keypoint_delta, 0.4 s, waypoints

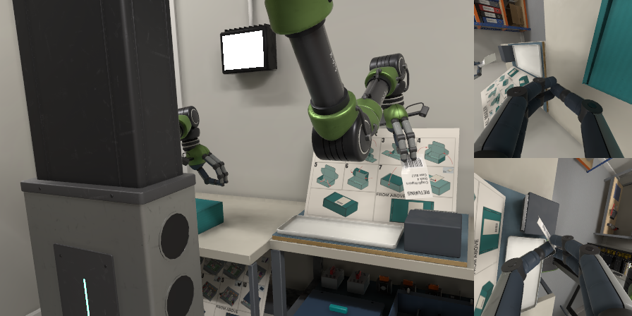R 424 187 1016, 5 82 -57, -19 -55 -81, 0, tips 0 -7 144, 12 4 146, -12 4 146. L -66 277 1256, 65 67 -37, -52 74 43, 0, tips 0 5 145, 12 -3 146, -12 -3 146. Base. Camera 418, -1 16 99, 100 6 0

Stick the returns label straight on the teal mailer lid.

R434504528548493504556491504t500503499i500498499m500497499 L500500500501500500500500500t500499500i500501499m500501499 B500500500
